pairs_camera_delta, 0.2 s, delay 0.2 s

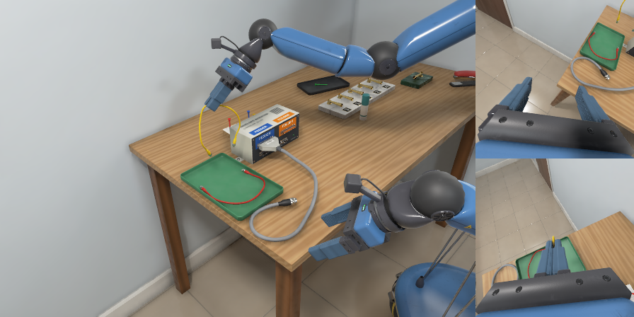R -69 -143 1017, -60 78 15, -43 -48 76, 4. L 167 148 741, -64 41 65, 41 -54 74, 84. Base. Camera 681, -6 -83 -56

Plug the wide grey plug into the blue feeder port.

R: position x=-10 y=+5 z=+3 rotation rx=-0.1 ry=-0.2 rz=-0.7 grip=-4 | L: position x=+0 y=-1 z=+0 rotation rx=-0.2 ry=-0.1 rz=-0.1 | base forward=+0 left=+0 turn_left=+0.0
